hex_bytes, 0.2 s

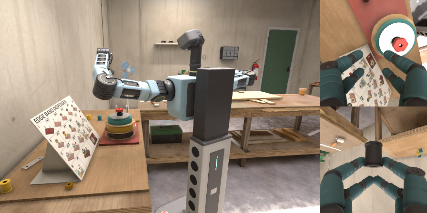R 204 248 1594, -73 60 33, -42 0 -91, 24, tips 19 -20 130, 19 20 130, -19 6 126, -19 -6 126. L -312 218 1100, 0 100 0, 95 0 -30, 34, tips 19 25 131, 19 -26 131, -19 -26 131, -19 25 131. Base. Camera 1322, 0 26 97, 100 -2 0

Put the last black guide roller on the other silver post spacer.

6ECA3E91378B7FA7B1EB9800800800800800800800800800800800800800800800800800800B1D800800800800800800800800800800800800800800800
